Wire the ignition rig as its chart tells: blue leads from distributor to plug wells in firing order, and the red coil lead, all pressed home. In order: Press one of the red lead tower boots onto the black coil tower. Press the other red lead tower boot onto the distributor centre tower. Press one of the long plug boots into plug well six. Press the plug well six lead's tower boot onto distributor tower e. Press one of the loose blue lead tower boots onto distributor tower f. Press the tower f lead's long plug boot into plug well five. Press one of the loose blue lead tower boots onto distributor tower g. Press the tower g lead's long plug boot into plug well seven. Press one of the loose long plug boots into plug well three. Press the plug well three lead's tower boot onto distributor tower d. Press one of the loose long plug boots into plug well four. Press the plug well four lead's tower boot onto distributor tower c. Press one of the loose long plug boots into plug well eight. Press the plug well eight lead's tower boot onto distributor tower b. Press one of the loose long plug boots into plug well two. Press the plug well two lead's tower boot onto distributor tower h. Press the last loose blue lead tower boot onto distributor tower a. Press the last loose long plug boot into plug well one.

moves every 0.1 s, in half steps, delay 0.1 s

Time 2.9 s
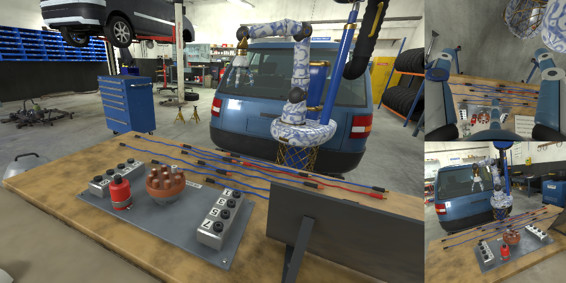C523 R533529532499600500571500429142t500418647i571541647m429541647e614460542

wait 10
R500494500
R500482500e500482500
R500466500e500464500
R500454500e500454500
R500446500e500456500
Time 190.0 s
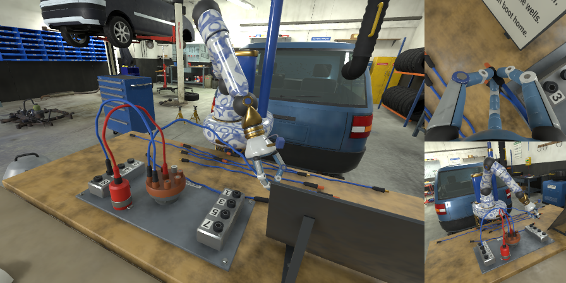C523 R537580363526586456403524490009t500488644i511505644m487505645e494461434

R450464473489466551500
R450464473490466553500e508488514
R450464473490466553500i487495493m517494490e518486511
R454464473493466552500e517488507
R452466473497468550500
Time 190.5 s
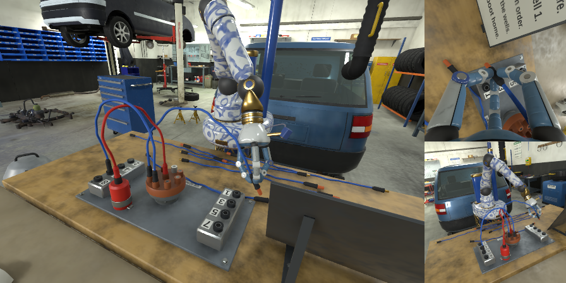C523 R523570356499588453411478460009t500488644i511505644m487505645e496458438

R454472473499470549500
R462486475499476540500
R468502476501482531500
R474518477500488522500
R482528478499492514500
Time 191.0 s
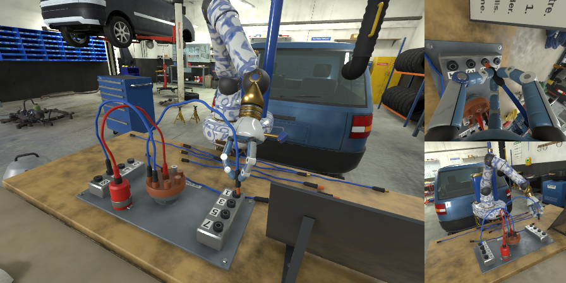C523 R512566349479585451436450441009t500488644i511506644m487505645e497460434

R489534484
R494532489
R496522491500500500500
R499514496
R498506498
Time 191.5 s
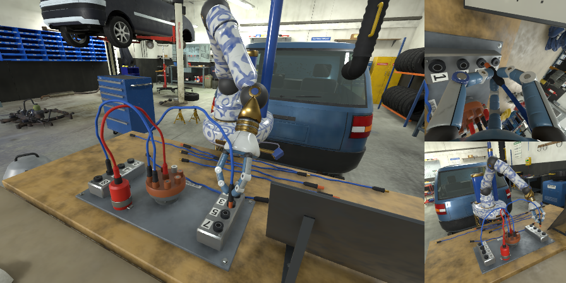C523 R509574346477584451440448440010t500488644i512506645m487505645e497465429

Rm518495489
hold
hold
R495506503502500498500
R493510505506500499500
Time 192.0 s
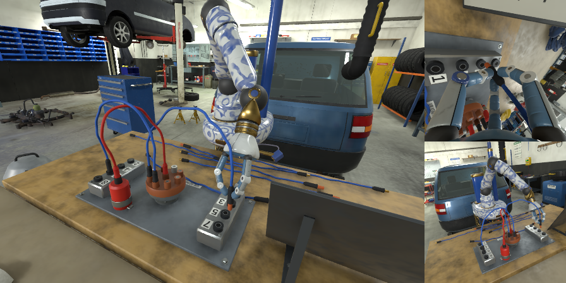C523 R509574345477584451440448440011t500488644i513506645m486506645e496465429

R491512504506500499500
R491510504506500499500t499505498i485495492m520495489
R493506503
hold
hold
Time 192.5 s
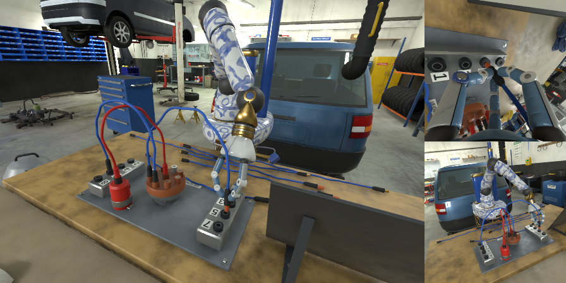C523 R507577347478586455439451437012t500488644i513506645m486506645e495466428

hold
R498502502
R498506502
R496508499
R496508499
R496508499t499504498i484495491
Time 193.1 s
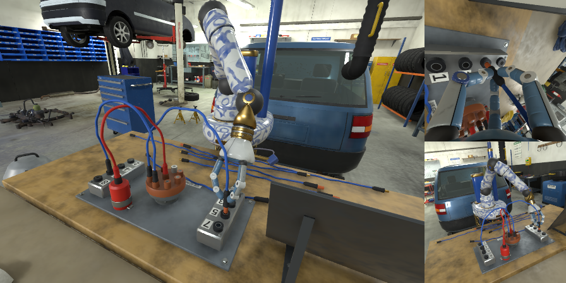C523 R507579347478586455439451437012t500488644i513506645m486506645e495467427

R498510500500498498500
R500512500
R500512500t499504498m520495489
R500512500502500500500t499504499
R500514500t499503499
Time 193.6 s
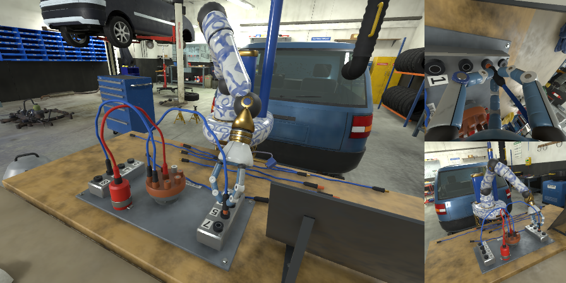C523 R507581347479587455439452437012t500489644i513507645m487507645e494469426

R500516500t499503499i483495491
R498516500t499503499
R498512500t499503499
Rt499502499
R498510500t499502499
